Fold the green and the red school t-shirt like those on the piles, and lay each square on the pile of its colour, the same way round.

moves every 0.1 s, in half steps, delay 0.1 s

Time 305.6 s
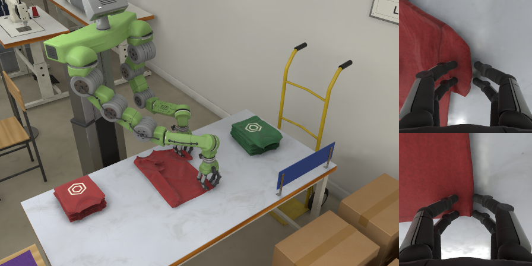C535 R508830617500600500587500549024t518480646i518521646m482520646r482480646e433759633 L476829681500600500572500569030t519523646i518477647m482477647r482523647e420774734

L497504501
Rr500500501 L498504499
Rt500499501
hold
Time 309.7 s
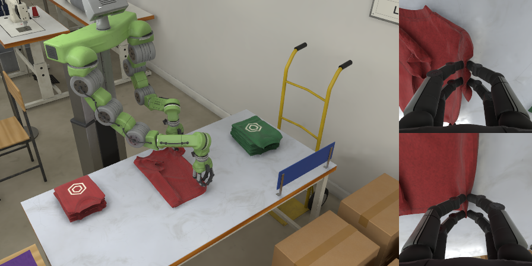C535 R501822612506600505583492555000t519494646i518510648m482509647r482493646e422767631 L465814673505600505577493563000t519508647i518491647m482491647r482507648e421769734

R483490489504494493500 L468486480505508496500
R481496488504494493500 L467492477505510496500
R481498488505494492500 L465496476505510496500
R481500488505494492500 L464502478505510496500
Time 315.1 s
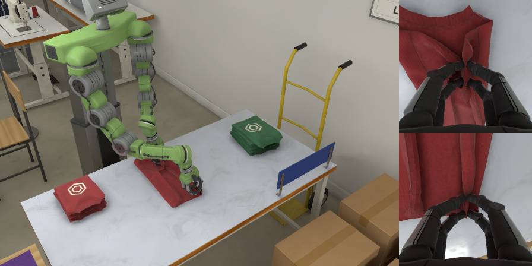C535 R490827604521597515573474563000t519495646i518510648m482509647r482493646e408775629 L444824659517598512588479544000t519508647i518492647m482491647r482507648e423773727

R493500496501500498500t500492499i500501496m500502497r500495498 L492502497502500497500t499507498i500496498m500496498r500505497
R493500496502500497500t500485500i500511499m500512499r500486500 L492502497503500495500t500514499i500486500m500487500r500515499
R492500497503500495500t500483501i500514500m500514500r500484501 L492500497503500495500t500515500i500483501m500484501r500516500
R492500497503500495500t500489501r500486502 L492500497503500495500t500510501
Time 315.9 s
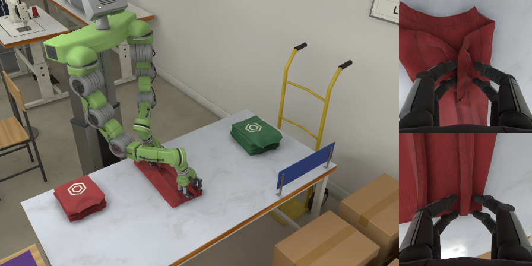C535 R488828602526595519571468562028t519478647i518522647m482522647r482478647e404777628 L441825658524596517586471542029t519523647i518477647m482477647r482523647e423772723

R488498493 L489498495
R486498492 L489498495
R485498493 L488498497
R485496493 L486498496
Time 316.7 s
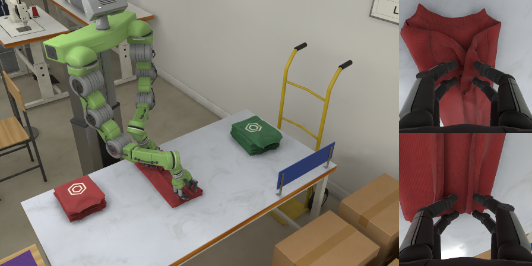C535 R482826598528594520571466562027t519479647i518522647m482521646r482478646e401778628 L437823655526595519585468542028t519522647i518478647m482477646r482522646e422771720

R492464497494500510500 L492466497492500514500
R496456500492500514500 L494456501489500517500
R501446503488500516500 L500446504483500523500
R506444506486500519500 L506444506480500528500
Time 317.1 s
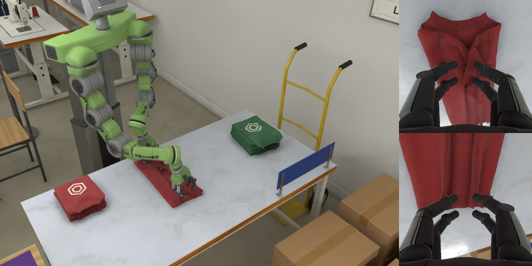C535 R481819597520597515573475563027t519479647i518522647m482521646r482478646e405775627 L435816654516598512588480544028t519522647i518478647m482477646r482522646e423769724

R504460505 L506462506486500519500
R502484504497500505500
hold
R497500501
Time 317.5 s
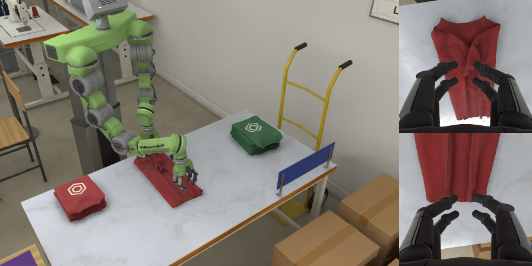C535 R482812598513599509575484564027t519479647i518522647m482521646r482478646e408772627 L436810655505600503589494545028t519522647i518478647m482477646r482522646e423768726

B500500499
B501503492
B502509477
B504515460
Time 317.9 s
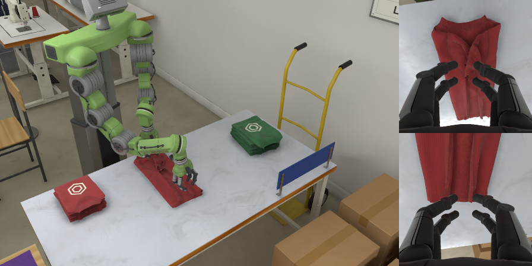C535 R480813596514599509576484563027t519479647i518522647m482521646r482478646e407773628 L435810654505600504590494543028t519522647i518478647m482477646r482522646e425768726

B506520446
B507523437
B508525431
B508525430
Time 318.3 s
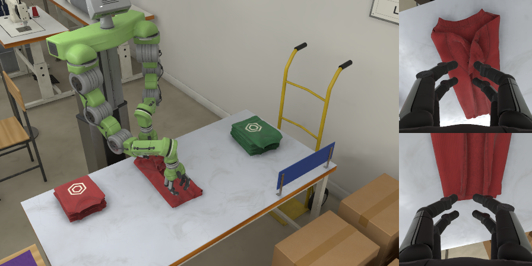C535 R469813588515599507585484550027t519479647i518522647m482521646r482478646e401773630 L434810652506600503596494528028t519522647i518478647m482477646r482522646e436768724

B508524433
B507521442
B505517454
B503511468
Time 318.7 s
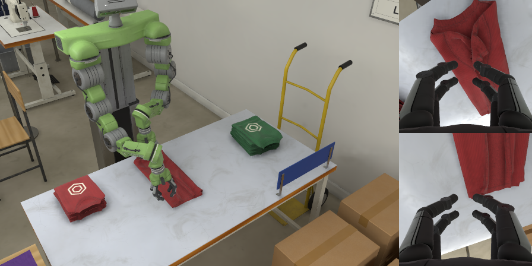C535 R456813580516599504592484535027t519479647i518522647m482521646r482478646e397773633 L433810649506600502599494511028t519522647i518478647m482477646r482522646e445768720

B501505484
hold
hold
hold
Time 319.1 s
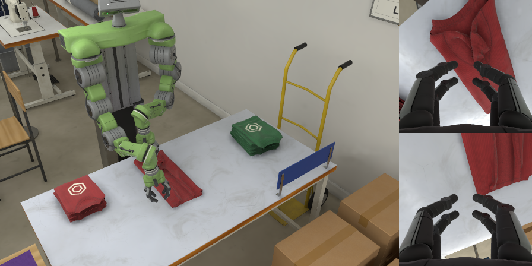C535 R451813578516599503594484529027t519479647i518522647m482521646r482478646e395773634 L432810648506600501600494505028t519522647i518478647m482477646r482522646e448768719

hold
hold
R502498504499492502500t500498500i500501500m500502500r500499500 L512498500500504500500t500502500i500498500m500499500r500501500
R504496505498482503500t500495500i500505500m500505500r500495500 L524496496499510502500t500504500i500496500m500496500r500504500
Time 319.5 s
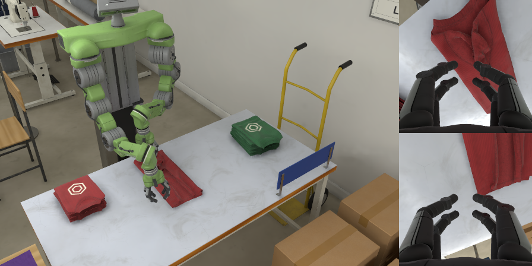C535 R451813578516599503594484530027t519479647i518522647m482521646r482478646e395772634 L432810648506600501600494505028t519522647i518478647m482477646r482522646e448768719

R507496504498472503500 L539494491499516502500
R510496504495466504500 L548494488501518503500
R511496505494462506500 L553496486501520503500m500499500
R511496505496462507500 L554496485499520502500
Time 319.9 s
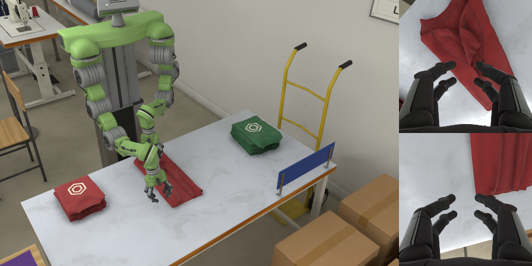C535 R453812578512599504586488550036t519474647i518526647m482526646r482474647e398771633 L440809646504600501600496494036t519526647i518474647m482474646r482526646e449767718

R510496506497462505500 L554496482500520500500
R510496506495460504500 L550496480500522500500
R510498506494460506500 L549496479499522502500
R512498507494462506500 L549498479499520502500
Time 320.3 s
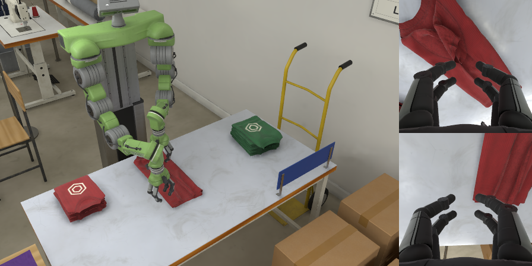C535 R455812579507600503568493573037t519474647i518526647m482526646r482474647e401768633 L452808641503600500598497478036t519526647i518474647m482474646r482526646e450765715

R512498507496462507500 L548498476499520502500
R512498507497462505500 L545498474499522502500
R512498507497462505500 L544498471499522502500
R512498507495462504500 L542498470499520502500
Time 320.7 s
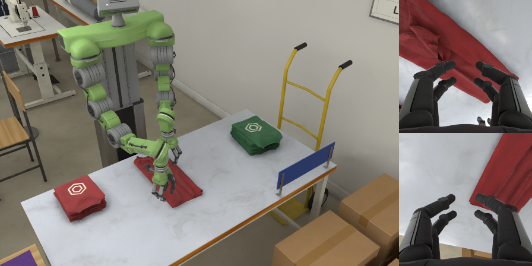C535 R457812580502600502545498589037t519474647i518526647m482526646r482474647e404766633 L462808636501600500593499463036t519526647i518474647m482474646r482526646e452764709

R512498507496462502500 L541498469500520500500
R511500509499460502500 L540500466500520500500
R510500506500460500500 L538502465500520500500
R510502506500462500500 L538504465498520499500
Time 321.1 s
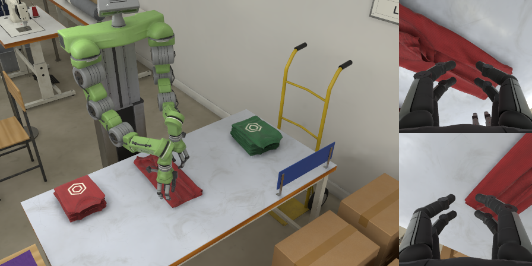C535 R460812582500600500518500598037t519474647i518526647m482526646r482474647e405765633 L471808628499600500586501450036t519526647i518474647m482474646r482526646e455762701

R512504507500462500500 L539506463498522499500
R514504508500460500500 L538508462498522499500
R513504510500460500500 L539510461498520499500
R513506510500460500500 L539512461498520499500
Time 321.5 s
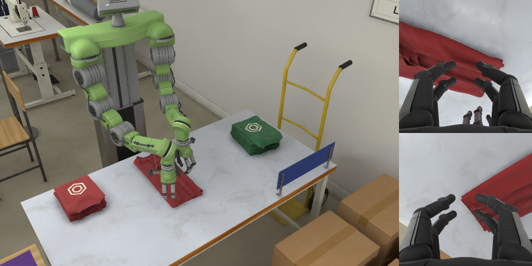C535 R463813583499600500489500599037t519474647i518526647m482526646r482474647e407764634 L479810620500600500577501436036t519526647i518474647m482474646r482526646e459760692

R511506509500462500500 L538512458498522499500
R511506509501462498500 L538514458498522499500
R514508508499460497500 L536514457498520499500
R514508508498462499500 L534516457498520499500
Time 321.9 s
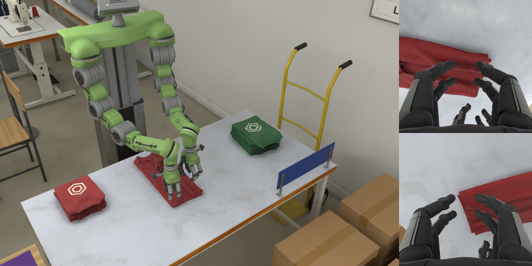C535 R466815584500600500461500592037t519474647i518526647m482526646r482474647e408764634 L488814611500600501566501425036t519526647i518474647m482474646r482526646e464758682

R511506509500470500500 L528512463498516499500
R507502507500478500500 L519508474498512499500
R502500504500488500500 L510504487
hold
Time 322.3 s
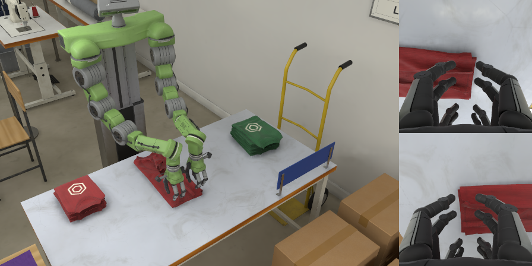C535 R468816586500600500444500583037t519474647i518526647m482526646r482474647e409764634 L493816604500600501558501419036t519526647i518474647m482474646r482526646e467756677

hold
hold
hold
hold
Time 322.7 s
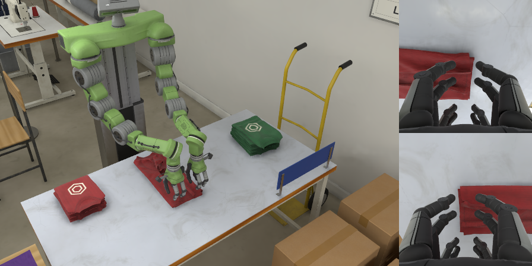C535 R468816586500600500443500582037t519474647i518526647m482526646r482474647e409764634 L493816603500600500558500418036t519526647i518474647m482474646r482526646e467756676

R501508503 L499506502
R501516506 L501516503
R501526506 L502528504
R501534506 L503534502
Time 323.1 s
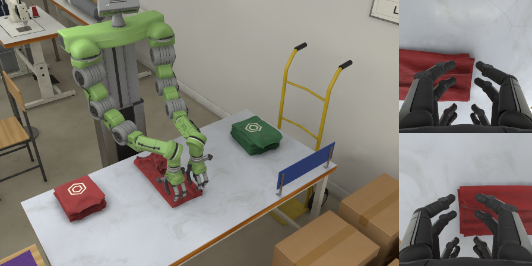C535 R468820586500600500443500582037t519474647i518526647m482526646r482474647e409764635 L494820604500600500558500418036t519526647i518474647m482474646r482526646e467757676

R500540504 L502538501
R499540502 L502536501
R499530502 L499530502
R499520502 L499522502
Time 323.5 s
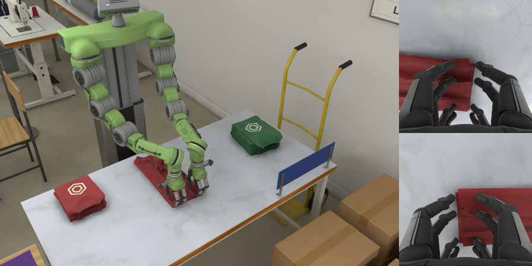C535 R469828586500600500443499582037t519474647i518526647m482526646r482474647e409766635 L494828604500600500558500418036t519526647i518474647m482474646r482526646e467759676

R498510503
L498502503
hold
hold
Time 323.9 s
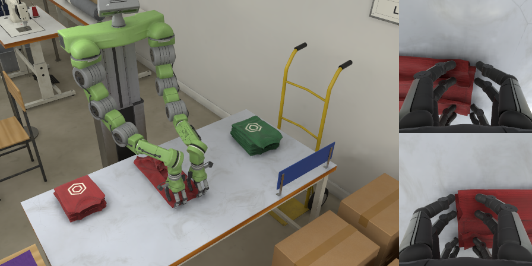C535 R469829586500600500443500582037t519474647i518526647m482526646r482474647e409767635 L494829604500600500558500418036t519526647i518474647m482474646r482526646e467760676

hold
R499502502 L499500502
R499504502 L499504502
R499506502 L499506502
R497506501 L499506502
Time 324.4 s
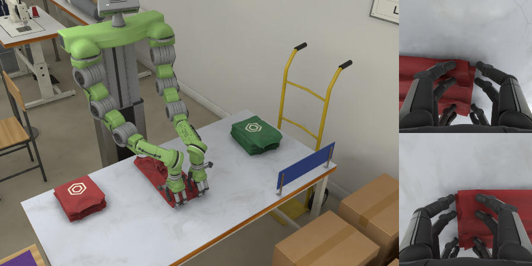C535 R469830586500600500443500582036t519474647i518526647m482526646r482474647e409767635 L494830604500600500558500418036t519526647i518474647m482474646r482526646e467760676

R497506501 L499506502
hold
Rm500501501 Lm500500501
hold
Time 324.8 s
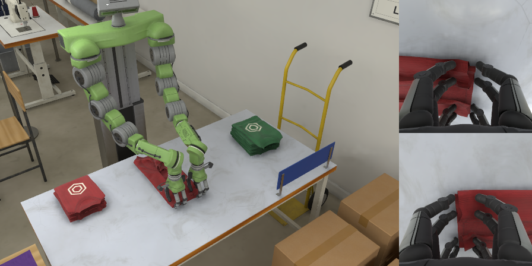C535 R469830586500600500443500582036t519474647i518526646m482526646r482474647e409766635 L494830604500600500558500418036t519526647i518474647m482474646r482526646e468760676

hold
Rt500506500i500496501m500496501r500505500 L498506503t500494500i500505500m500504501r500495500
R497504505 L497506505
R496504507t500506500i500495500m500495500r500505500 L496506507t500494500i500505500m500504500
R494506506t500506500i500495500m500495500r500505500 L496506507t500494500i500505500m500505500r500495500
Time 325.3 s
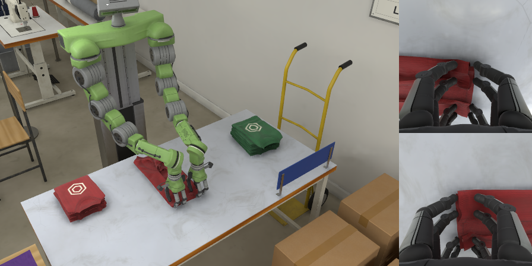C535 R468830587500600500443500582027t519480647i518523647m482522647r482478647e408767635 L494830604500600500558500418026t519520647i518478647m482477646r482522646e467760676

R494506506t500506500i500495500m500495500r500505500 L496506507t500494500i500505500r500495500
R494504506t500506500i500495500m500495500r500505500 L495504508t500494500i500505500m500503501
R494506506t500506500i500495500m500495500r500505500 L495506508t500494500i500505500m500503501r500495500
R494506506t500506500i500496500m500496500r500505500 L496506507t500494500i500505500m500503501r500495500
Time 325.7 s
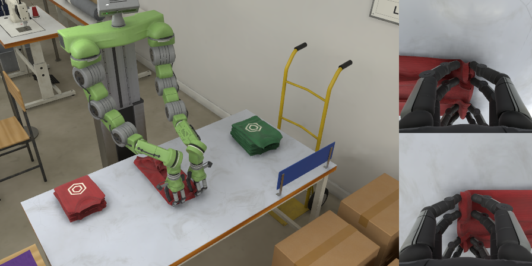C535 R468830588500600500443500582015t519487647i518517646m482517646r482483647e407768636 L493830605500600500558500418013t519513647i518484647m482482646r482517646e467761678

R494504506t500506499i500496500m500496500r500505500 L496506507t500494500i500505500m500503501r500495500
R496504507t500506500i500496501m500496501r500505500 L496506507t500494500i500505500m500503501r500495500
R496506507t500506500i500496501r500505500 L495506508t500494500i500505500m500503501r500495500
R494506506t500506500i500496501m500496501r500505500 L495506508t500494500i500505500m500503501r500495500
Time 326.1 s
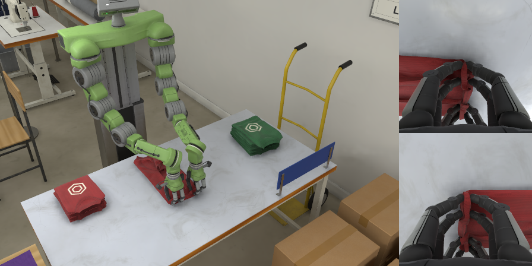C535 R467830589500600500443500582006t519492648i518514647m482513647r482488647e407768637 L492830606500600500558500418002t519506647i518488647m482486646r482513647e466762679

R494506506t500503499i500495500m500495500r500506500 L495508508t500494500i500506500m500503501r500494500
Ri500494500m500494500r500506500 Lt500494499i500507499m500503501r500494500
R495508504i500499499m500494499r500507499 Lt500497498i500505498m500504500r500493499
R495508504m500493499r500509498 L497508505i500503498m500504500r500492499
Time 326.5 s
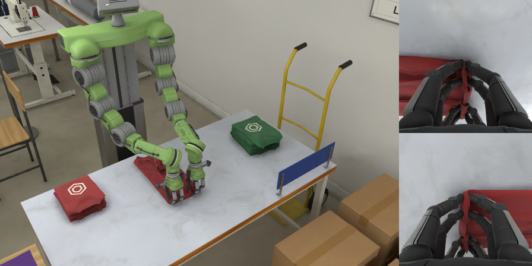C535 R467830589500600500443500582005t519491648i518512648m482510648r482490648e406769638 L492830607500600499558499418001t519505649i518489648m482488646r482509648e466762679

Rt500509496i500490496m500491496r500512495 Lm500500501r500492499
R498506503t500521489i500472486m500474485r500528483 Lt500485493i500519492m500514494r500483491
Rt500530481i500459474m500461472r500541470 Lt500475486i500535480m500530483r500468479
Rt500533478i500457469m500458468r500545465 Lt500466476i500546466m500542469r500457464
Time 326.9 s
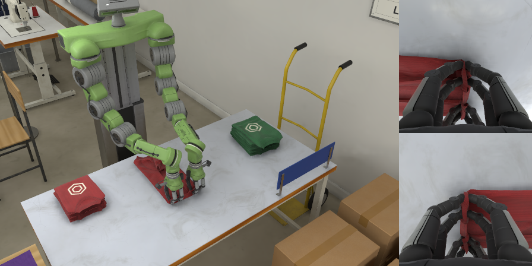C535 R467830590500600500443500582001t519493647i518510646m482509646r482492647e406769638 L492830607500600499558500418000t519504648i518488648m482490646r482507647e466762679

Lt500466476m500541471r500457466
Rr500544466
R496504502t500532478 Lm500540472
R496500502500498500500 L497500505
R495488504498498499500 L497490508
R495472504497498498500 L495474508498500499500
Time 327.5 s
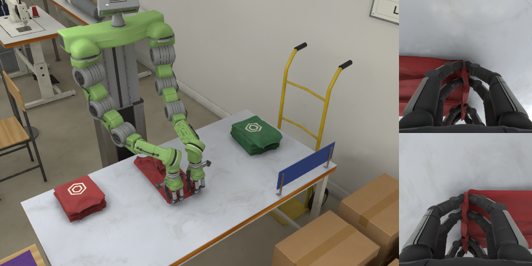C535 R466830590500600500442500581000t519494647i518510646m482508646r482492647e405769638 L492830607500600500558500418000t519504647i518489647m482490645r482507647e466762680

R494456506495498497500 L493458512496498495500
R490448513495498497500 L489448517494498494500
R486446519493498496500 L485446521493500496500
R482450524492500495500 L482450524493500496500
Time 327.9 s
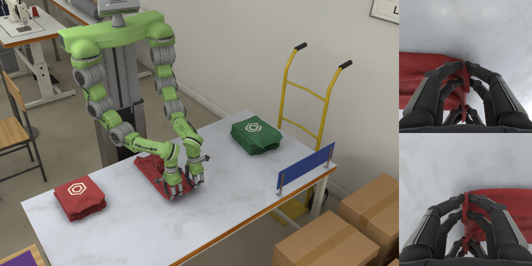C535 R465820591503600496441505581000t519494647i518510646m482508646r482492647e402770642 L490821609503600496559495419000t519504647i518489647m482490645r482507647e463762686

R480456528492500495500 L480456528494500494500
R478460531493500496500 L478460531493500493500
R476464535493500496500 L476462535492500495500
R474468538492502495500 L474466538492502495500
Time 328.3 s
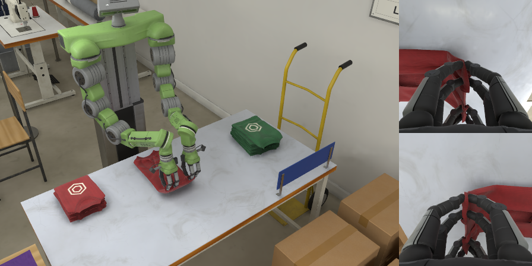C535 R461811597507599490441512580000t519494647i518510646m482508646r482492647e396772648 L486812615507599490558488419000t519504647i518489647m482490645r482507647e459763695

R472472541493502493500 L472470541493502493500
R475476541494502494500 L476476539494502494500
R478484531495502497500 L480482532495502497500
R486492522 L487490520497500498500
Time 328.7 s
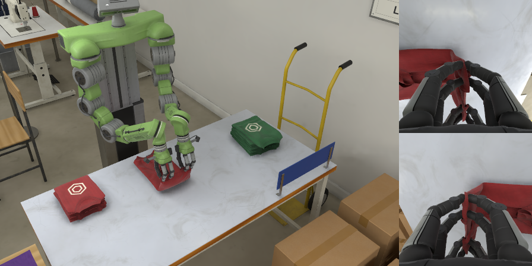C535 R456805605512598484443520580000t519494647i518510646m482508646r482492647e388774655 L481805623511598484556481420000t519504647i518489647m482490645r482507647e455765705

R494498510498500499500
L499500502
hold
hold
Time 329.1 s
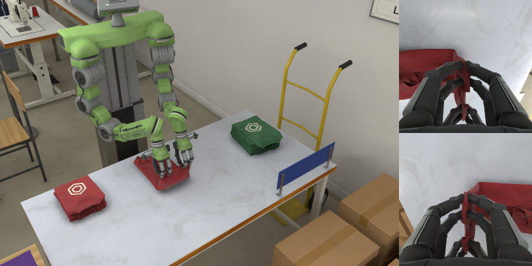C535 R455805607512598483444521580000t519494647i518510646m482508646r482492647e387774656 L480805625512598484556480420000t519504647i518489647m482490645r482507647e454765707

hold
hold
L496498502
R498500503 L496500502
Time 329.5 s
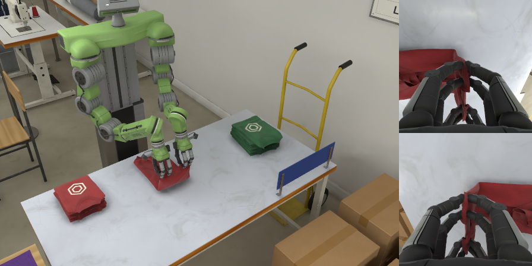C535 R454805607512598483444521580000t519494647i518510646m482508646r482492647e387774656 L480805625512598484556480420000t519504647i518489647m482490645r482507647e454765707

hold
hold
hold
B497500500
B486500500
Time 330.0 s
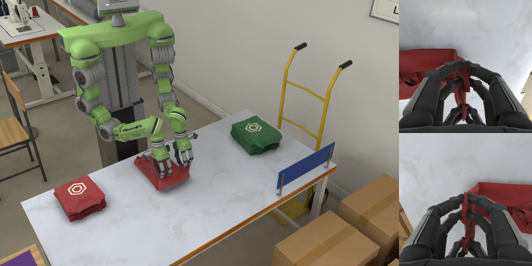C535 R454805607512598483444521580000t519494647i518510646m482508646r482492647e387774656 L480805625512598484556480420000t519504647i518489647m482490645r482507647e454765707

B471501500
B456502501
B446502501
B442502501
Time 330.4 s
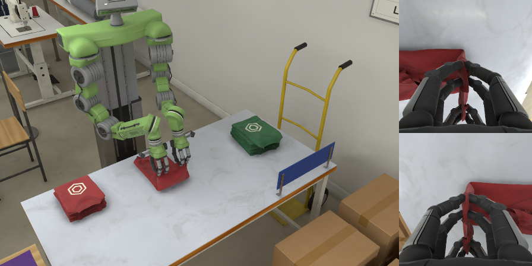C535 R449806615512598484443520580000t519494647i518510646m482508646r482492647e381774665 L475806633511598484556481420000t519504647i518489647m482490645r482507647e448765716

B445502500
B454502500
B468501500
B485500500
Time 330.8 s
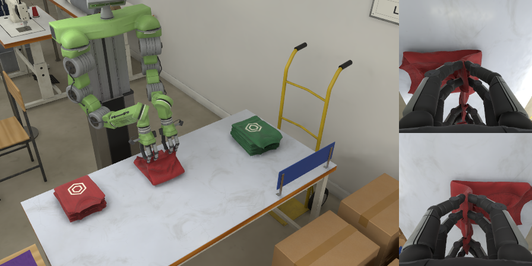C535 R434804638513598482443522580000t519494647i518510646m482508646r482492647e367774686 L460804656512598483556479420000t519504647i518489647m482490645r482507647e434765738

hold
hold
hold
hold
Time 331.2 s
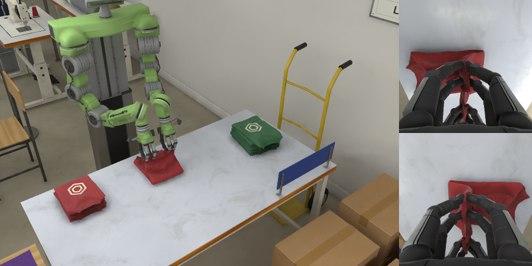C535 R434806638512598483443521580000t519494647i518510646m482508646r482492647e366774687 L460805655512598484556480420000t519504647i518489647m482490645r482507647e434765738

hold
hold
R499498502
hold
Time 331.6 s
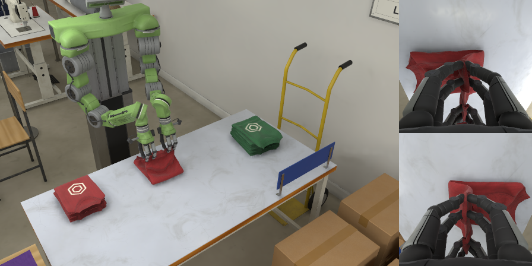C535 R434805639513598483443521580000t519494647i518510646m482508646r482492647e366774687 L459805657512598483556480420000t519504647i518489647m482490645r482507647e433765738

hold
hold
hold
hold
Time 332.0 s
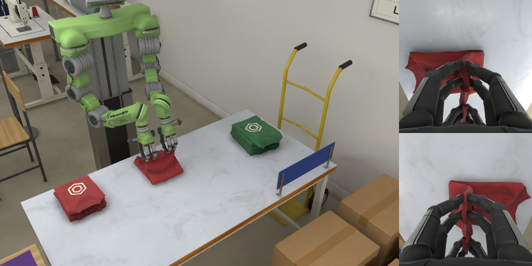C535 R434805638512598483443521580000t519494647i518510646m482508646r482492647e366774687 L459805656512598484556480420000t519504647i518489647m482490645r482507647e433765738

R494502510498500499500 L494502510498500499500
R488506516 L488508516497500498500
R483514523497500498500 L483514523495500497500
R479518529495500497500 L480518528495500497500
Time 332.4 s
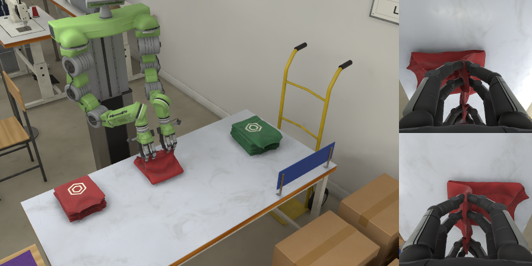C535 R433806640513598482444522580000t519494647i518510646m482508646r482492647e363776689 L458806658513598482556478420000t519504647i518489647m482490645r482507647e432767743

R479520534495500497500 L477520533495500497500
R478522531495500497500 L475522532495500497500
R478526531495500497500 L479526529495500497500
R479526529m500459469 L480526528495500497500
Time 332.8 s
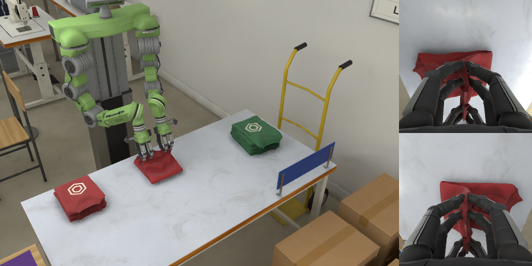C535 R428811646515596478444527579000t519494647i518510646m482508646r482492647e355779695 L453811664515596478556474421000t519504647i518489647m482491645r482507647e430770752

R480526528497500498500 L480526528
R480528528498500496500 L480528528497500498500
R480528528498500496500 L481528526
R481528526 L481528526497500498500
